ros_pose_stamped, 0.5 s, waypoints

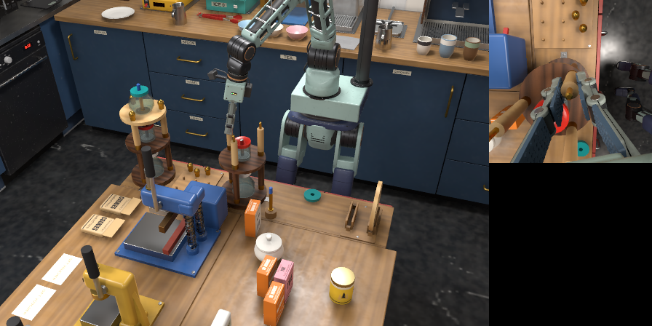R 482 -198 256, 5 -17 -98, -96 -28 0, 20. Base. Camera 1775 402 1172, -74 -31 -60, -37 93 -3
pose: {position: {x: 0.4823, y: -0.1980, z: 0.2561}, orientation: {x: 0.796, y: -0.598, z: 0.071, w: 0.053}}
gripper: {position: 0.0200}
base: {forward: 0.0000, left: 0.0000, turn_left: 0.000}

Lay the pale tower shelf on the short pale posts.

pose: {position: {x: 0.4823, y: -0.1980, z: 0.2636}, orientation: {x: 0.796, y: -0.598, z: 0.071, w: 0.053}}
gripper: {position: 0.0332}
base: {forward: 0.0000, left: 0.0001, turn_left: 0.000}
